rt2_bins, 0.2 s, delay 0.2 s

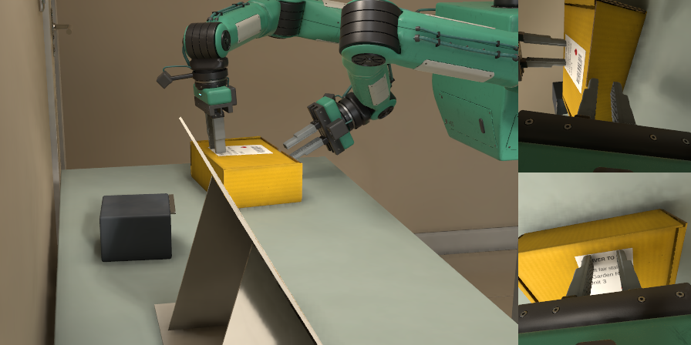R 676 -20 91, -9 -1 -100, 8 -100 0, 32. L 513 -37 67, 88 7 -46, -46 -4 -89, 18. Base. Camera 1026 1624 495, -25 -93 -26, -97 26 0

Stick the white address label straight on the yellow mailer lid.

0 115 127 128 128 128 128 181 130 128 128 128 128 128 213 128 128 128
